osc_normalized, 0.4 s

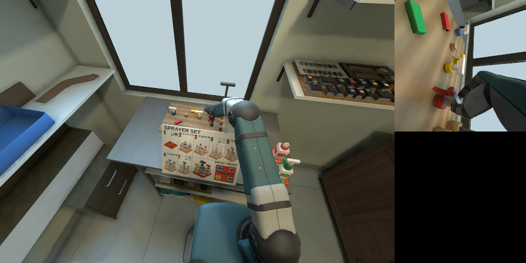R 769 216 71, 47 -32 -82, 57 82 0, 2, tips 15 34 124, 16 58 126, 7 44 67. Base. Camera 14 187 825, 60 11 -79, 19 -98 0

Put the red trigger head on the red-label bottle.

[-0.034, -0.123, 0.216, 0.006, 0.006, -0.045, 1.00, 0.000, 0.000, 0.000, 0.000, 0.000, 0.000, 0.000, 0.000, -0.015, 0.000, 0.000, 0.000]
